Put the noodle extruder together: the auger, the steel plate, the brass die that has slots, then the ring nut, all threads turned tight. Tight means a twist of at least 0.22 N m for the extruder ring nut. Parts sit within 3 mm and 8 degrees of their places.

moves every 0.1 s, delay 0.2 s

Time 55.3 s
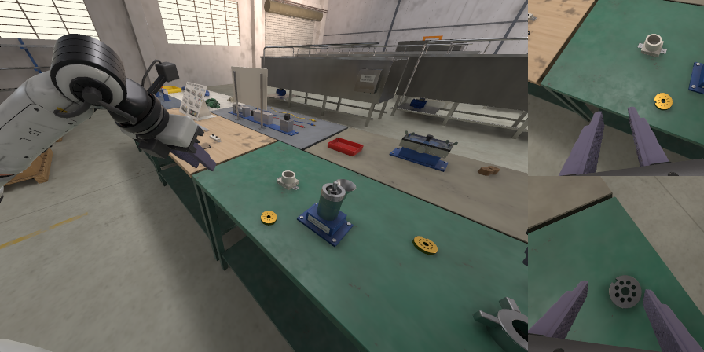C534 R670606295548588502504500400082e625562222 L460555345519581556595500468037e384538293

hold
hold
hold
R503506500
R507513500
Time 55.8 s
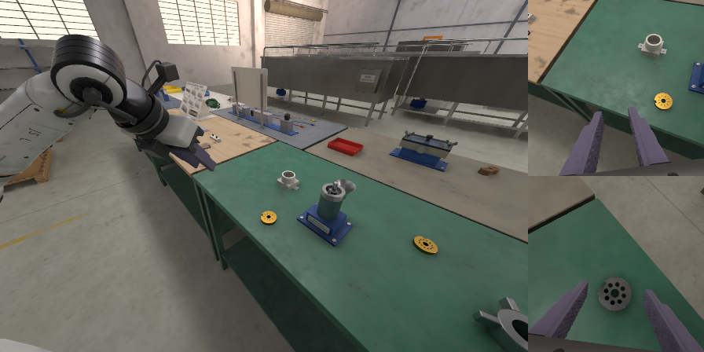C534 R672606292548588499496500400082e625561221 L460555345519581556595500468037e384538293

R507519500
R505520500
R502516499
R501511499
R500505500
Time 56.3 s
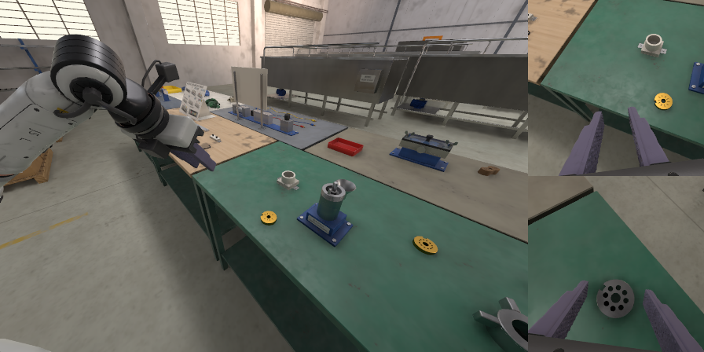C534 R674614292548588498496500400082e625563221 L460555345519581556595500468037e384538293

R500502500
hold
R500500500
R500500500500500500460
R500500500500500500460
R500500500500500500460
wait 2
R500500500500500500460
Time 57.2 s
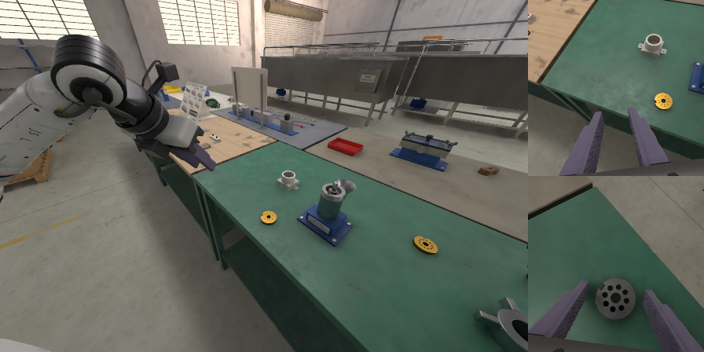C534 R675617292548588499497500400082e624564220 L460555345519581556595500468037e384538293

R500500500500500500490
R500500500500500500490
R499498500500499500490
R497488502500498500500
R494476504500495500500
R486472508500489500500
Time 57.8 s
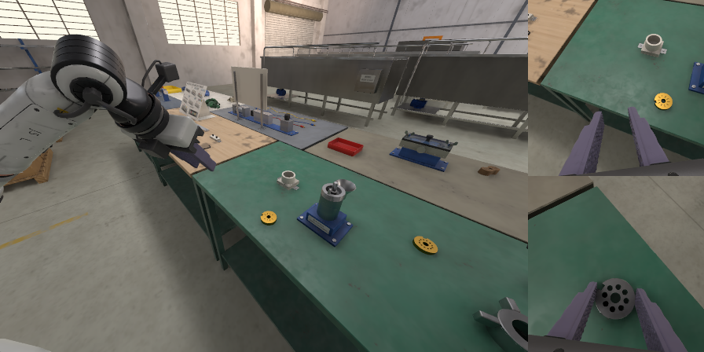C534 R674616292548588499498500400057e624564220 L460555345519581556595500468037e384538293

R479474513500484500500
R476479514500482500500
R475482514500481501500
R475484514500481500500
R475484515500482500500
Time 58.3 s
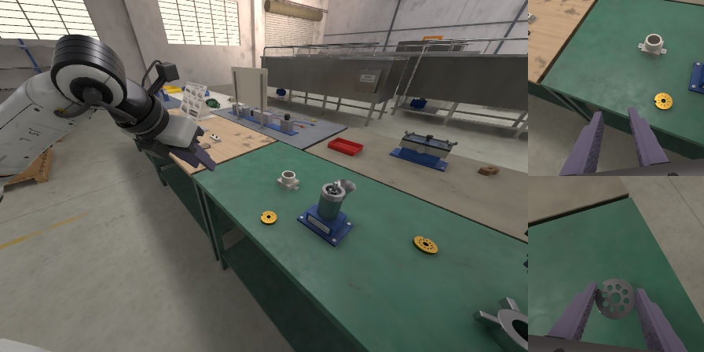C534 R664603298547588512524500403057e626560217 L460555345519581556595500468037e384538293

R475485515500482500500
R475485515500481500500
R475486514500481501500
R474486514500481501500
R474487514500481500500
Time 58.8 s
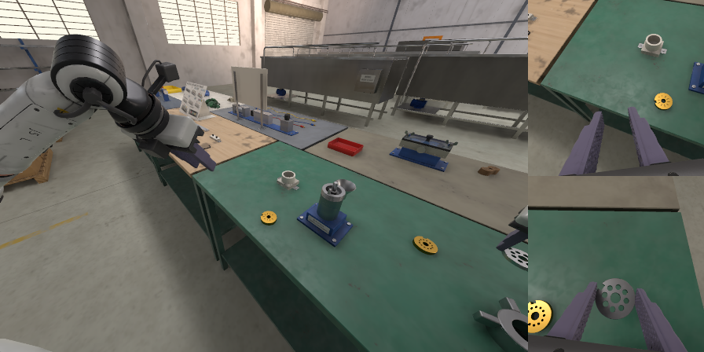C534 R652595305541587526554500416057e627558216 L460555345519581556595500468037e384538293

R474487514500482500500
R474488513500482500500
R473488513500481500500
R473488513500481500500
R474489513500481500500
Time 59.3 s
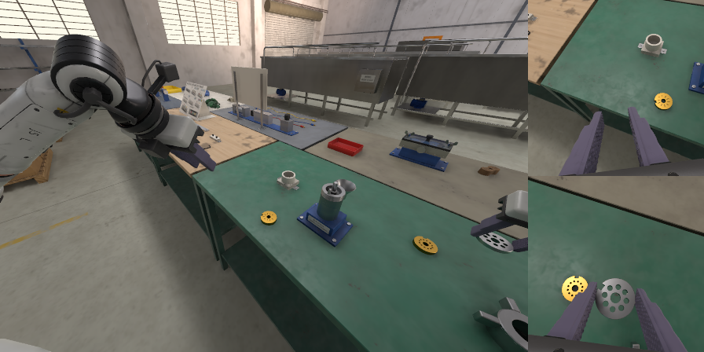C534 R636587313528588539582500443057e627557218 L460555345519581556595500468037e384538293

R474490513500482500500
R474490513500482501500
R473491513500481501500
R473491513501481500500
R473491512500482500500
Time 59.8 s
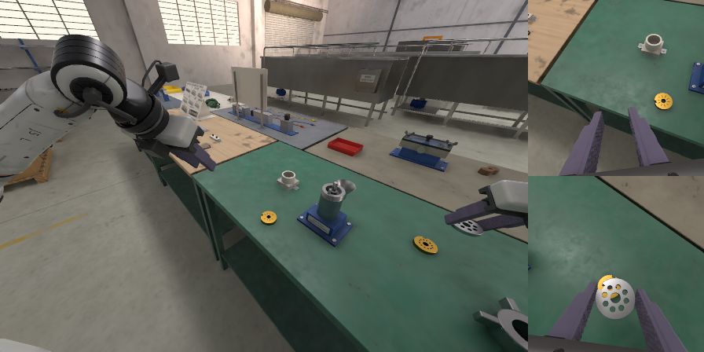C534 R621582321511588546597500476057e626556223 L460555345519581556595500468037e384538293

R474491511500482500500
R474492511500481500500
R473493512500481500500
R473493511500482500500
R473493511501482500500
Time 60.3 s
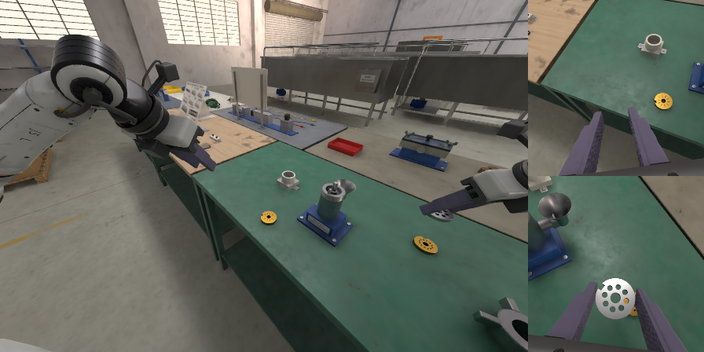C534 R606577327494588547599500513057e624555230 L460555345519581556595500468037e384538293

R474493511501481500500
R474493511500481500500
R474494511500482500500
R473494510500482500500
R473494510500481500500
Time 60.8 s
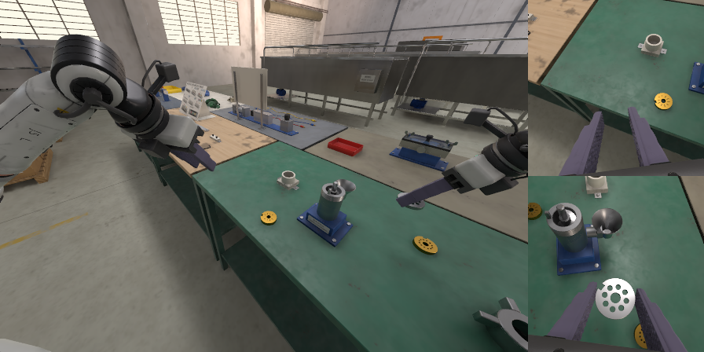C534 R591573334477588542588500547057e619553240 L460555345519581556595500468037e384538293

R474495510501481500500
R474496510500482500500
R474495510500482500500
R474495510501482500500
R475496509501482500500
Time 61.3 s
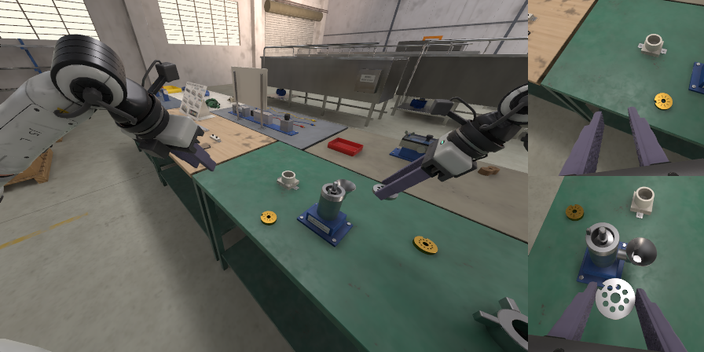C534 R576571339464588531566500575057e611549252 L460555345519581556595500468037e384538293

R476496509500482500500
R477496509500483500500
R482496507500487500500
R488497504500491499500
R494498502501495500500
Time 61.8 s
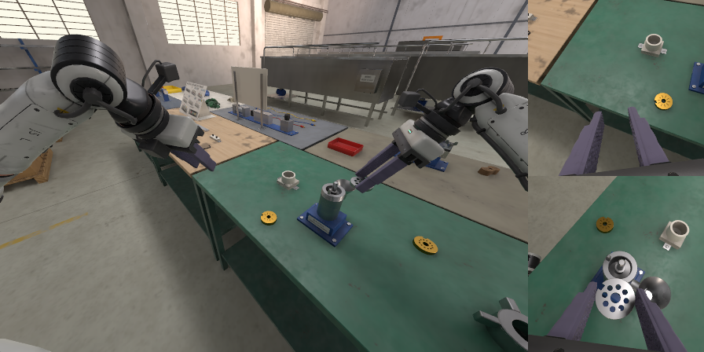C534 R563569344455588518537500593057e599542263 L460556345519581556595500468037e384538293

hold
hold
hold
R492500504 L500500500
R484501509
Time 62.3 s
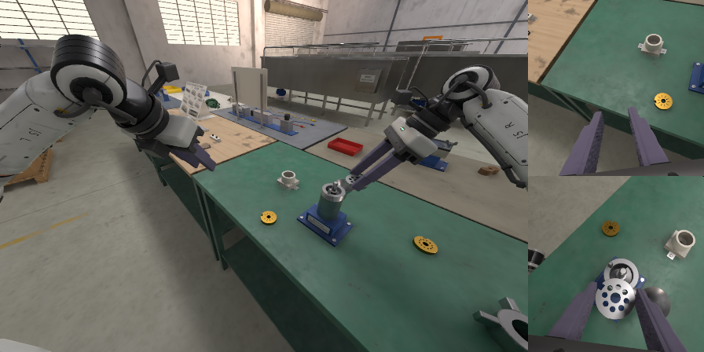C534 R560568345454588515531500595057e595540266 L460555345519581556595500468037e384538293

R480502511
R480502511499501499500
R485503508
R490504506
R495506503501500501500
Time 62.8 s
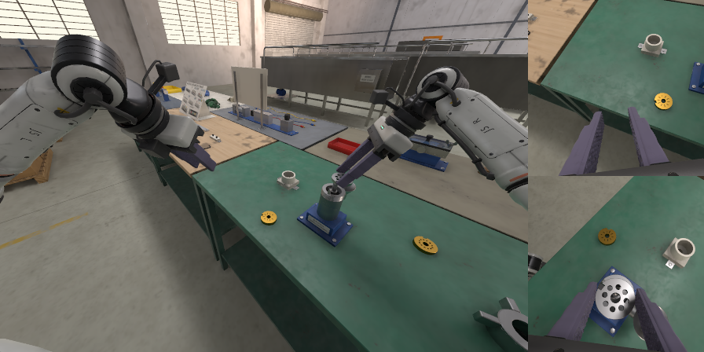C534 R551569350455588514531500595057e589538270 L460555345519581556595500468037e384538293

R498507501
R500508500
R500509499
R500510499
R501510500
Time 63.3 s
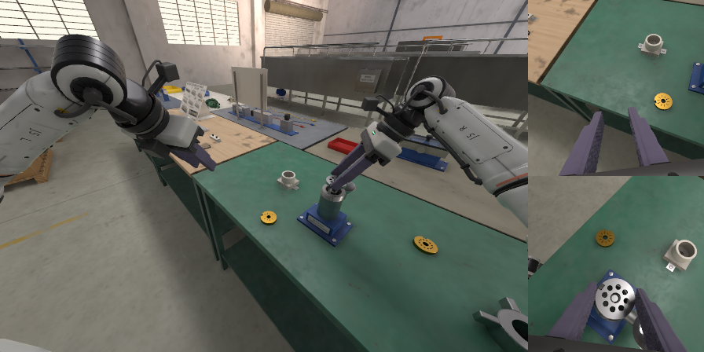C534 R549573351454588515531500595057e587539271 L460555345519581556595500468037e384538293

R501509500
R500508500
R500506500
R500504500
hold
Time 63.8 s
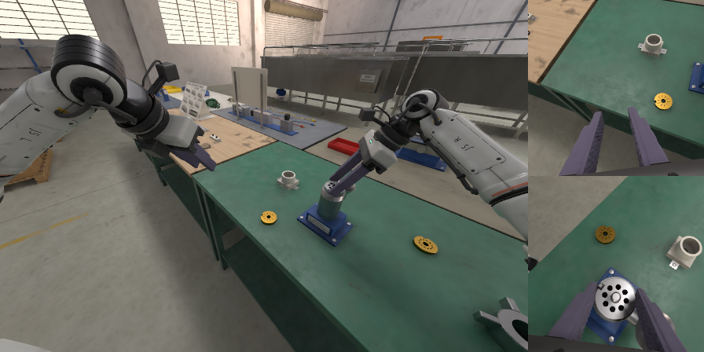C534 R550578351454588515531500595057e589543270 L460555345519581556595500468037e384538293

hold
R500502500500500500524 L500500500500500500540
L500500500500500500540
L500500500500500500540
L500500500500500500540
R500501500500500499500 L500500500500500500522
hold
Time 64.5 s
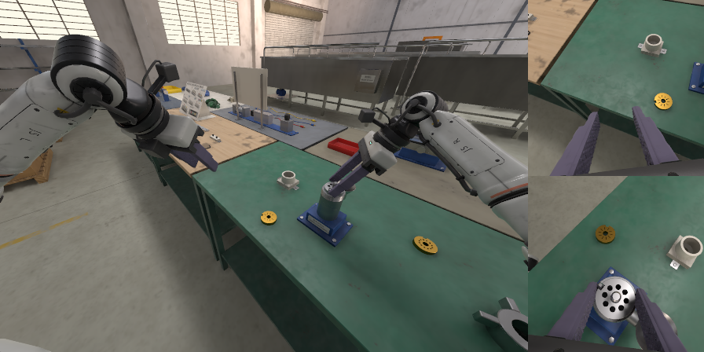C534 R550579351454588515531500595062e589543270 L460555345519581556595500468060e384538293

hold
R500500500
R500493501 L504502502499503500500
R500480500 L510506503499507501500
R502472497500502500500 L518511504499511501500
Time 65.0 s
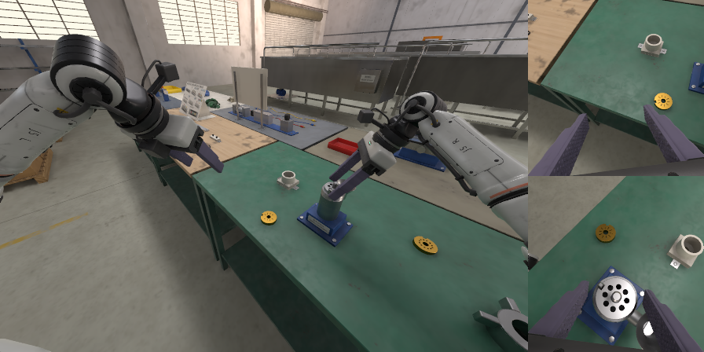C534 R550579351455588515531500595081e589543270 L460555345519581556595500468082e384538293

R507471493500506501500e509495495 L524515506499515501500
R513476488501511501500 L527519507498518502500
R518483483501516501500 L528522507498519502500
R520489479501518501500 L528524506499519501500
R520493478501518501500 L527527506499518501500
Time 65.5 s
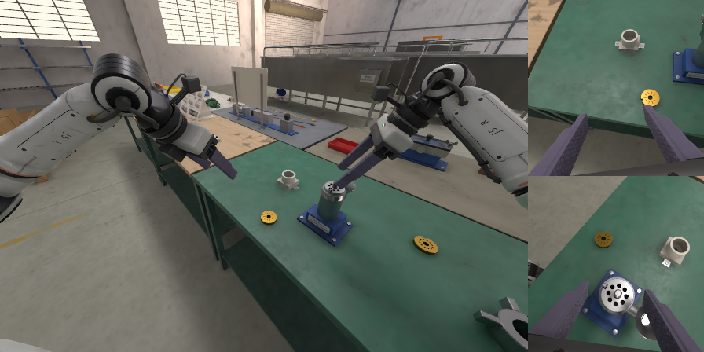C534 R552567349455588518537500593081e593540268 L469561347528582549586501450082e388541296

R520494478501518501500 L526530507499518502500
R521495478501518501500 L526533507499518502500
R521495479501519501500 L526536506498518501500
R521496479501519501500 L526539506498519501500
R521496478501518501500 L525542506499518502500
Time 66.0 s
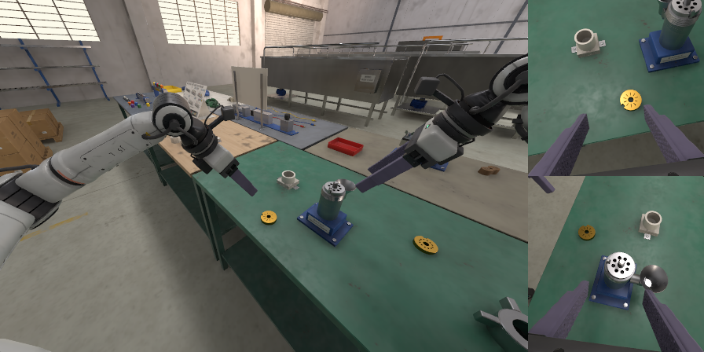C534 R564561336465586537570497572081e610547254 L486578351541585533560502420082e395549301

R522496478501518501500 L524543505499517502500
R522496478500518501500 L520538504500514501500
R522497477500518501500 L514529503500510500500
R522497477501518501500 L507517502500505500500
R522497477501518501500e509502480 L503507500500502500500
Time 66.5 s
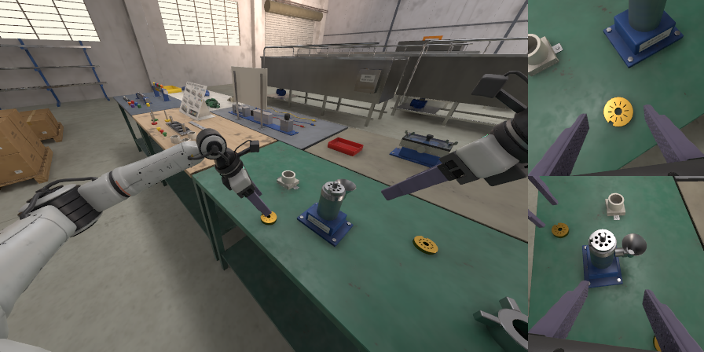C534 R576559324480584550591497542081e620549240 L499600354546588515531500405082e406558305

R522497477501518501500e509501479
R522498477501519501500
R522497477501519501500e509493478
R522497477501518500500e510486474
R522498477501518500500
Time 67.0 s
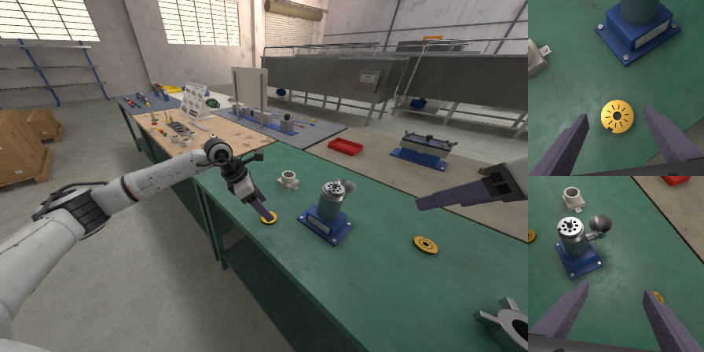C534 R589558311497582557600498507081e626549227 L501606355547588512526500403082e408560306

R521498477501518501500
R518499480501515501500
R514499485500511500500
R508499491500507500500
R503500497
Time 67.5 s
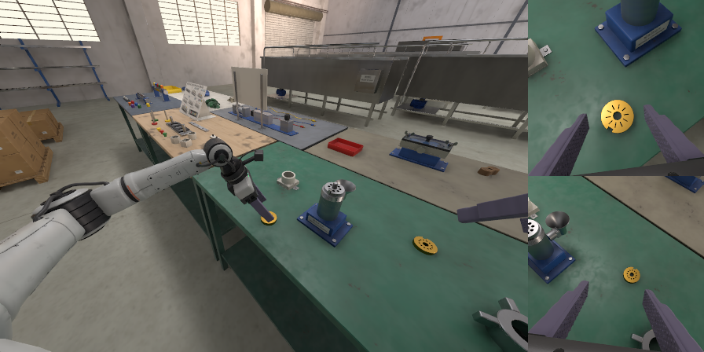C534 R600557299516581557596500474081e630545214 L501606355547588513526500403082e408560306

hold
R500500500
hold
L502503501
L506510502
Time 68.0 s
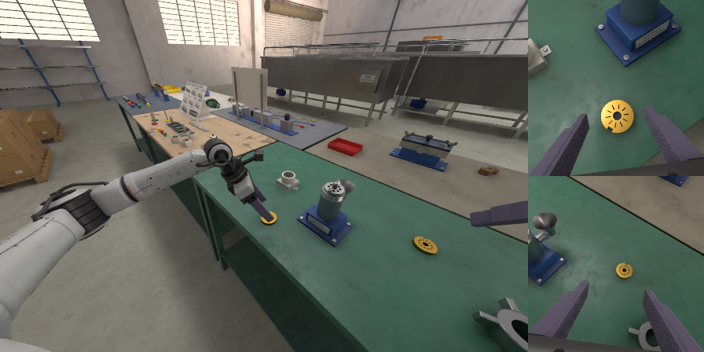C534 R602556296519581556595500468081e631545212 L501606355547588513526500404082e408560306

L508517502
L507520502
L504519501
L502515500
L500510500
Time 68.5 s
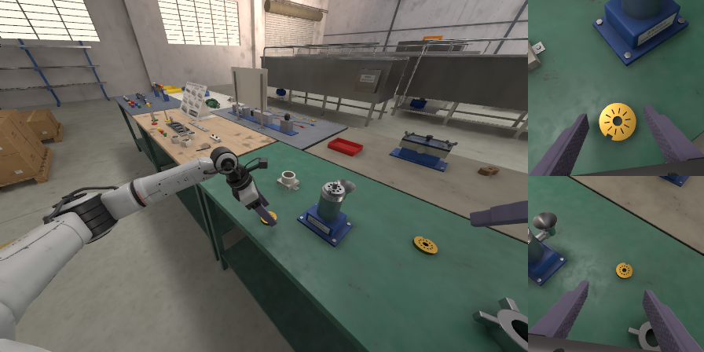C534 R602556296519581556595500468081e631545213 L504613355547588512526500403082e410563306

hold
hold
hold
L500500500500500500460
L500500500500500500460
L500500500500500500460
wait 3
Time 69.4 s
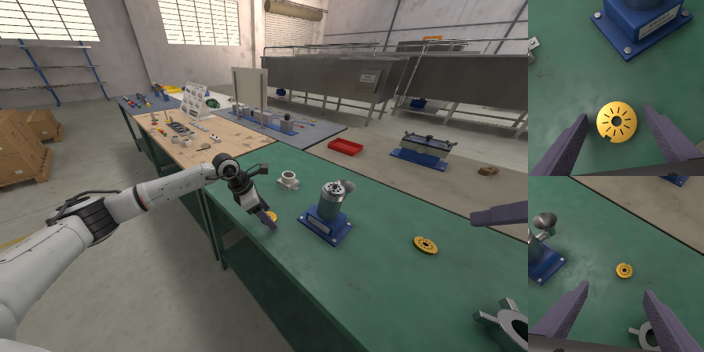C534 R602556296519581556595500468081e631545213 L504617355547588513526500403082e411564305

L500500500500500500460
L500500500500500500490
L501492500500499500490
L503480499500497500490
L509465498501493500500
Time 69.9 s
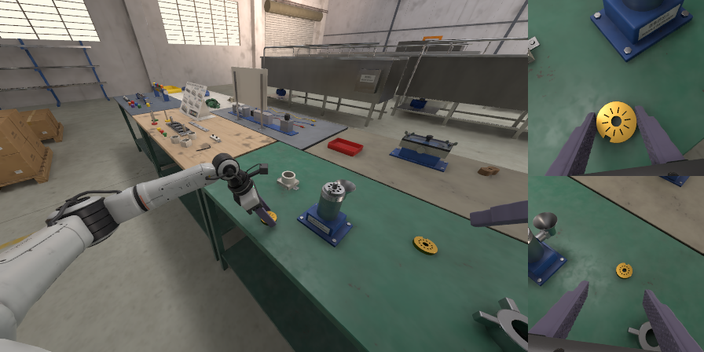C534 R602556296519581556595500468081e631545213 L504617355547588513526500403057e411564305

L515455496500488500500
L521453495500484500500
L523456494500482500500
L523462494500481500500
L523468494500481500500
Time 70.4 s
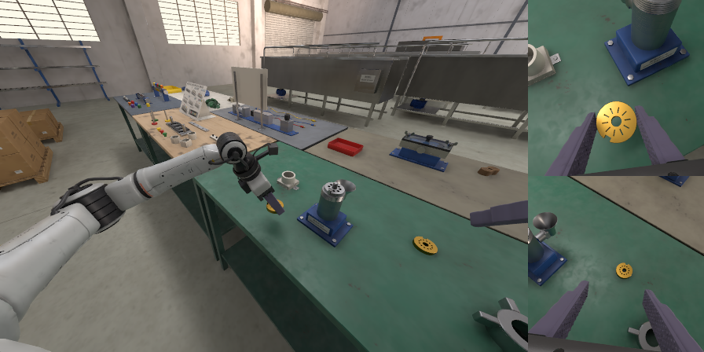C534 R602556296519581556595500468081e631545213 L511598354543588521543500410057e415558310

L523473494500481499500
L522476493500481499500
L522479493500481500500
L522481493500481500500
L522483493500482499500
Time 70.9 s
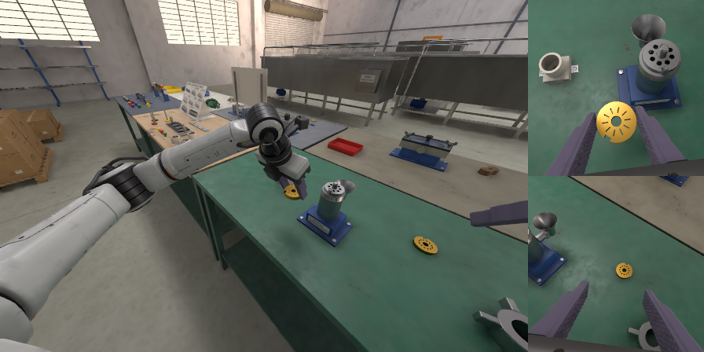C534 R602556296519581556595500468081e631545213 L523581350533588535573500431057e432550315

L522484493500482499500
L521486493500482500500
L521487492500482500500e537480495
Re500500500 L518489494501484500500e530479494
L513492495501489500500e522483494
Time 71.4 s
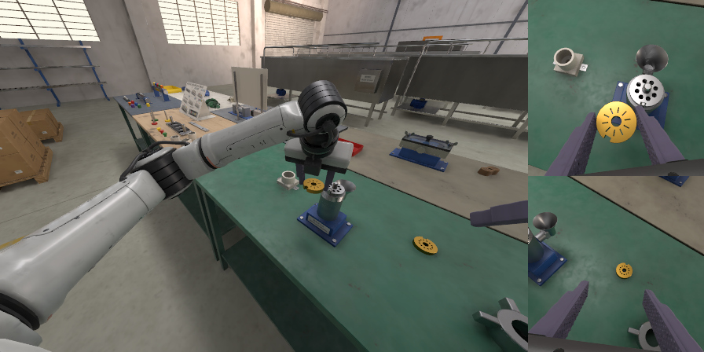C534 R602556296519581556595500468081e631545213 L535572347519588544592500461057e454542315

L508495497500494499500e513491496
Re500500499 L503499499500497499500e504497498
hold
hold
hold
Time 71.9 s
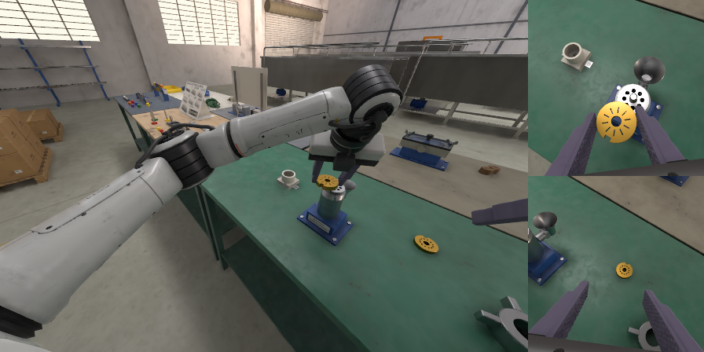C534 R602556296519581556595500468081e631544213 L542568344510588547598500480057e464534313

L500499500
L501499501
L507499505
L514500510
L518501513
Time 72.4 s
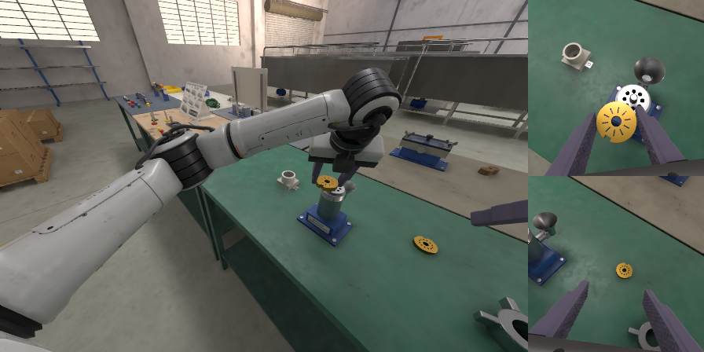C534 R602556296519581556595500468081e631544212 L542568345510587547598500479057e464534313

L518502514
L514502511
L510503507
L505505503
L501507501500500500500
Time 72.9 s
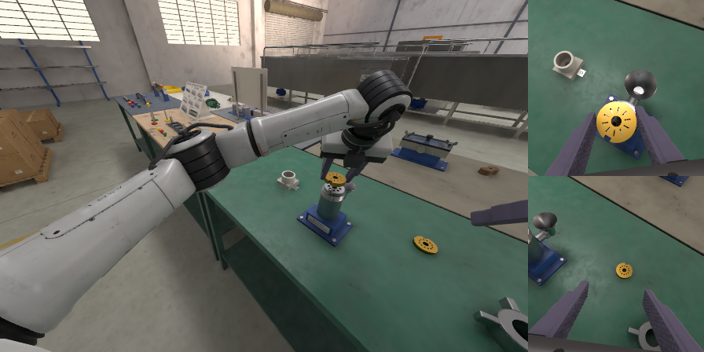C534 R602556296519581556595500468081e631544212 L550569351510588547598500480057e472532310

L500509500
L500509500
L500508500
L500507499
L500506499
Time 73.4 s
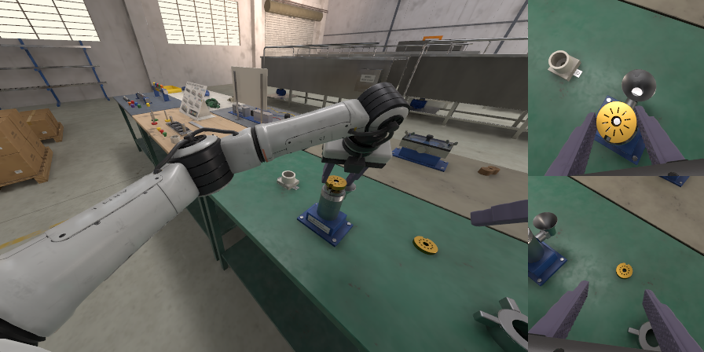C534 R602556296519581556595500468081e631544212 L552574352510588547598500479057e473534309

L500504500
hold
hold
R500500500500500500531 L499502500500500500524
hold
R500500500
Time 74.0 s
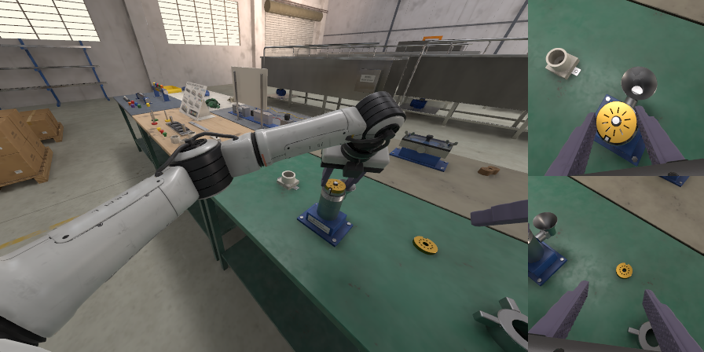C534 R602556296519581556595500468081e631544212 L552576352510588547598500479057e473536310

hold
hold
hold
R502502498500502501500 L500493500
R506505495499507501500 L500482500
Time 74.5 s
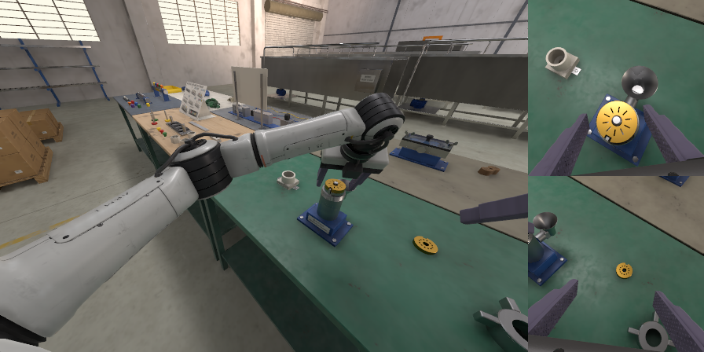C534 R602556296519581556595500468112e631544212 L551577352510588547598500479081e473536310

R511508491498511501500e502494492 L493475499
R514512488498515502500e502492489 L480475498501501500500
R516516486498517503500 L466479498
R516519485497518503500 L456484497501501500500
R516521485497518503500 L451488496501502499500e448496513
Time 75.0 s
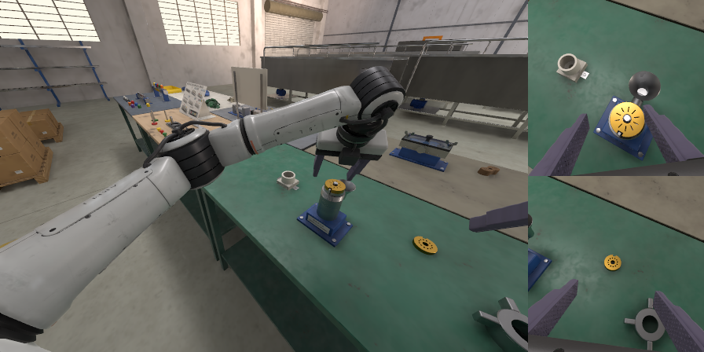C534 R608561292527583549587502450112e631543209 L545567351511587548598500478081e469532311

R516522485497518502500 L449491496502502499500e443489509
R516525485497518502500 L448493496502502500500e443486503
R516528485497517502500 L448495496501502501500
R516530485497517503500 L448495496500502501500
R516532485498518503500 L448495496501502500500
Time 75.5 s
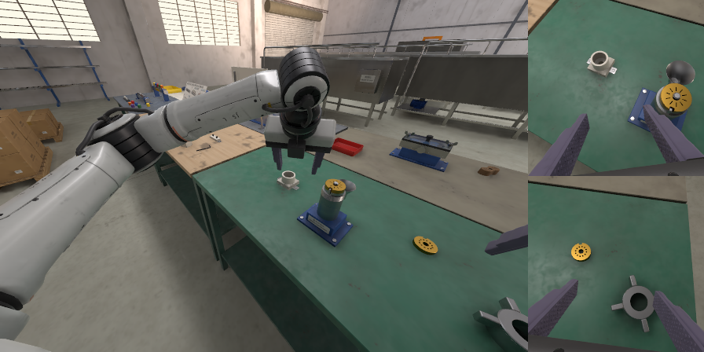C534 R617573284537587534564502424112e632544205 L518560349514585552597500475081e441527316

R515535485498518502500 L447496495501501500500
R514537485497517502500 L448497496501501500500
R512533487498514502500 L448497496501502500500
R509526491498510501500 L448497496501502500500
R505516495499506501500 L449497496501502500500
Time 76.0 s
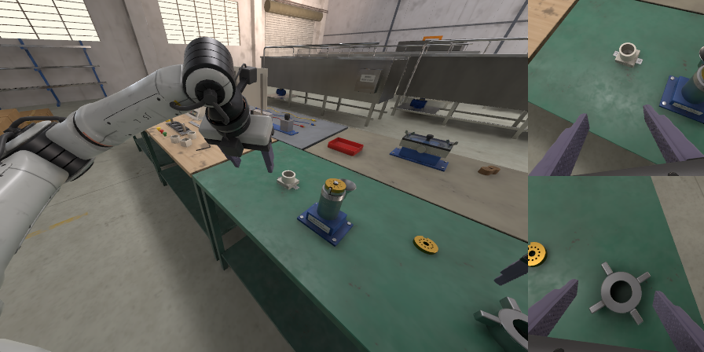C534 R625590276540590518538501408112e631547199 L492557347516583553596500472081e412530311

L451498496501502500500
L458498497502501500500
R500499500 L469498498
R500500500 L482499498
hold
